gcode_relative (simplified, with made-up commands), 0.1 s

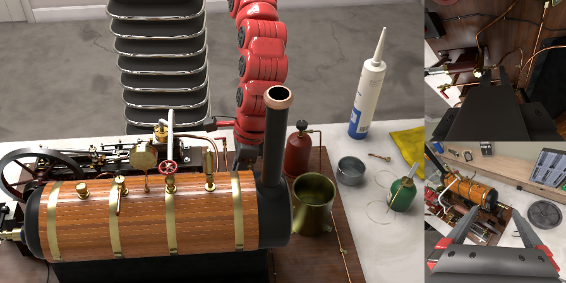R 749 -205 1315, 60 51 -62, 54 -83 -16, 80. L 685 279 944, 9 -20 -98, 99 11 7, 18. Camera 1370 286 1782, -69 -5 -72, -5 100 -3

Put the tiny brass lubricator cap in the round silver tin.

T2 G91 G1 X0.5 Y-0.8 Z-3.1
